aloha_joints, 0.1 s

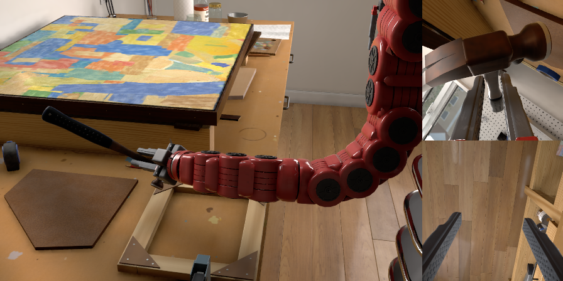R joints 2 33 -20 1 5 -34 39, 638 109 296, 0 0 -100, 0 100 0, 80. L joints 97 0 7 23 80 -14 -32, 187 695 133, 53 81 -25, -74 29 -61, 20. Torso joints 802. Camera -737 353 698, 87 16 -47, 18 -98 0
[1.689, 0.002, 0.119, 0.399, 1.399, -0.245, -0.559, 0.25, 0.031, 0.572, -0.345, 0.026, 0.093, -0.595, 0.676, 1.00, 0.802]

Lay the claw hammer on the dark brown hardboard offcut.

[1.610, 0.050, 0.169, 0.363, 1.313, -0.249, -0.576, 0.00, 0.034, 0.571, -0.347, 0.026, 0.093, -0.596, 0.676, 1.00, 0.802]
